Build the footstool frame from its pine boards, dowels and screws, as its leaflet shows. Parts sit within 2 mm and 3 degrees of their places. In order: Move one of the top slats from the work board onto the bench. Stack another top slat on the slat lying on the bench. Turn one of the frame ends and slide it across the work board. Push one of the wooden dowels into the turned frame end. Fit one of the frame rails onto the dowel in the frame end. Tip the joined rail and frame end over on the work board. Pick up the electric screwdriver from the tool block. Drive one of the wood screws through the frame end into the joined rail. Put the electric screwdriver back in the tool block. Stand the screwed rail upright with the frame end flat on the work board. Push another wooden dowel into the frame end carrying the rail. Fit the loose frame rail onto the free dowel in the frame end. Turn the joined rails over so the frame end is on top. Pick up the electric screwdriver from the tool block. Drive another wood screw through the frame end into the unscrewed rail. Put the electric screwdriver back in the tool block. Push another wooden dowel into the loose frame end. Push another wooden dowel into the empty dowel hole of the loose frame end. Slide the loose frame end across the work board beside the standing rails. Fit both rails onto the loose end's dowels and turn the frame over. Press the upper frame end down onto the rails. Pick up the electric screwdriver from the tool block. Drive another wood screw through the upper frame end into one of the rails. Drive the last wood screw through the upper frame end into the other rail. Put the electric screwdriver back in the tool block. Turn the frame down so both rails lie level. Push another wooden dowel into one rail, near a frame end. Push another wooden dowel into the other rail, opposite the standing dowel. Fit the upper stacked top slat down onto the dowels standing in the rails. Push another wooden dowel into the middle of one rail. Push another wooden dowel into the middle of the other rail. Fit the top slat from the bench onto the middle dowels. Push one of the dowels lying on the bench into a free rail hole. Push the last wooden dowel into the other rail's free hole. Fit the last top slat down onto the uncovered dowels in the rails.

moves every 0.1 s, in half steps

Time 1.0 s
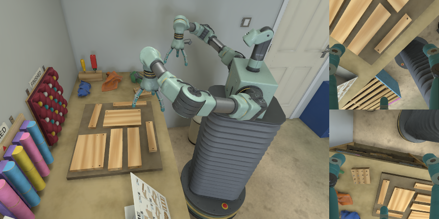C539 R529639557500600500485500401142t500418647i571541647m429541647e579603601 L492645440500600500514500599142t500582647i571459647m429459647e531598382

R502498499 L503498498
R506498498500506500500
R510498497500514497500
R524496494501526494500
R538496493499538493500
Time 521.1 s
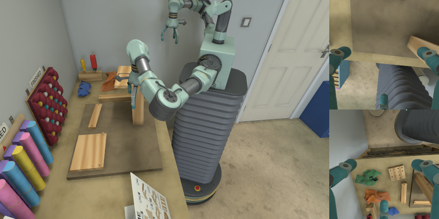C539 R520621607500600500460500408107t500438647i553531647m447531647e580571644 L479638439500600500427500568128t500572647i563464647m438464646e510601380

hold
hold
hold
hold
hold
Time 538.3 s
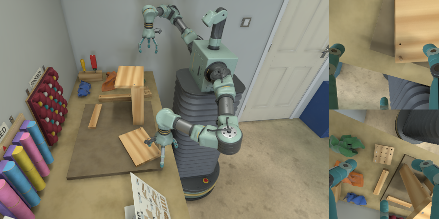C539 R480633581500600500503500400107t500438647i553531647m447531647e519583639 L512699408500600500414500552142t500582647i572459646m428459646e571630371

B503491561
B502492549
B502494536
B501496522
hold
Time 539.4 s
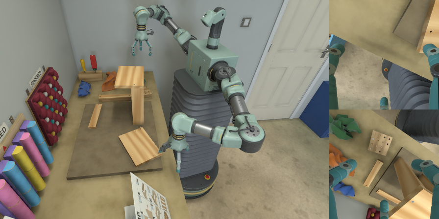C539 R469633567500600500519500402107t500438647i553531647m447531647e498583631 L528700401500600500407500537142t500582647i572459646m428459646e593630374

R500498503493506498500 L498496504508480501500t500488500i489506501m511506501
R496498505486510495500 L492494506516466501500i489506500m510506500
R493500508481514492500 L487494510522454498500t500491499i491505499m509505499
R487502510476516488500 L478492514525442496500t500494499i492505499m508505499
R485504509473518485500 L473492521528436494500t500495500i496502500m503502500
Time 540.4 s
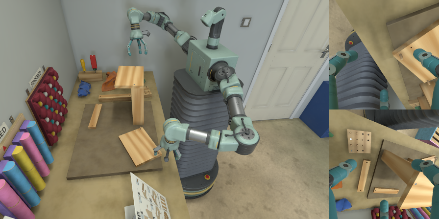C539 R464635569517592465491466406107t500438647i553531647m447531647e501597639 L518697409497594533408511462108t500565647i552470647m448470647e588635375

R482518503472524474500 L460488531533436477500t500497500i502499500m499499500
R484522502472526474500 L462488532532438473500t500499499
R486524501474526472500 L460488533532440470500
R487528500475526471500 L460488533533442467500
R489530499477526470500 L459488535533442464500
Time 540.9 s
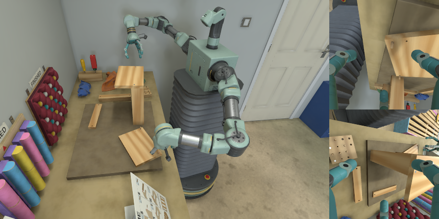C539 R460640568526578443465453419107t500438647i553531647m447531647e502605642 L508694417496584554440541432107t500562647i553469647m447469647e581641376

R489532496477526470500 L459488535533444461500
R492534493477528470500 L457488536532446460500
R494536492478528469500 L460490536532448457500
R495540491477528467500 L460490536534450456500
R497542487479526466500 L459488539534454453500
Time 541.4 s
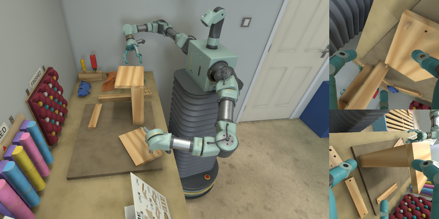C539 R457648566529560425438452438107t500438647i553531647m447531647e503611643 L499692425494569572488571430107t500562646i554469647m447469647e573648380

R499546486480526468500 L458488540535456450500
R499548483480526468500 L458488540534458449500
R501552482480526468500 L458490540535460447500
R506556478480526468500 L459490542534464446500
R509558475480526468500 L460490543534466443500
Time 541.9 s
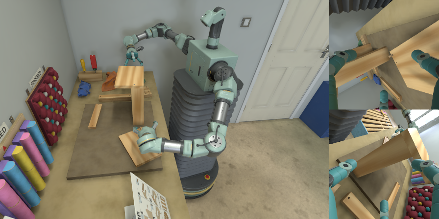C539 R457659562526540412417463459107t500438647i553531647m447531647e503616644 L489689435493551586538581455107t500562646i554469647m447469647e564655385

R512562473479526466500 L460488543536468442500
R512566470479526466500 L460488546535470440500
R516572465477524467500 L461490548536474439500
R519574462477522467500 L461490551535478437500
R519570462477520470500 L462492552535480437500
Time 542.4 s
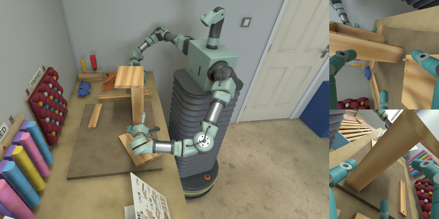C539 R459674555516518403404481480107t500438647i553531647m447531647e500623642 L479687445492530595578561488107t500562646i554469647m447469647e554661392

R519562465478516472500 L463490554535484437500
R516548472482512476500 L466492557537486436500
R516534478484508479500 L468492560537490436500
R511518484488504484500 L475494562532492440500
R506506485491502489500 L481494560526496449500
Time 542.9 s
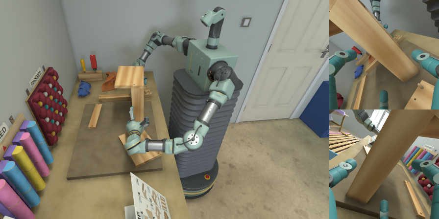C539 R462684549509502400400498491107t500438647i553531647m447531647e495631637 L471685458491507599598517507107t500562646i554469647m447469647e546668401

R503500485 L489496554519498465500
R505498484 L493498543511498481500
R505496486 L500498526
L501498512502500499500
L504496502
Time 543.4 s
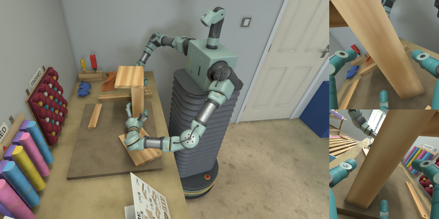C539 R462684546509500400400500491107t500438647i553531647m447531647e494633636 L469685467491500600600500509107t500562646i554469647m447469647e544672406

hold
hold
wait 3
L505496496
hold
hold
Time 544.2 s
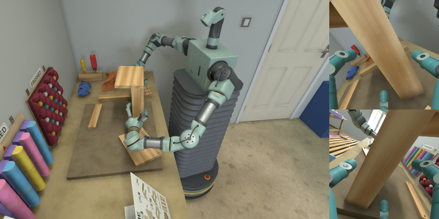C539 R462684546509500400400500491107t500438647i553531647m447531647e494633636 L469684467491500600600500509107t500562646i554469647m447469647e544672405

hold
R507498482 L502498516
R509498465 L500498533
R509498450 L498498547
R508496448 L497498548
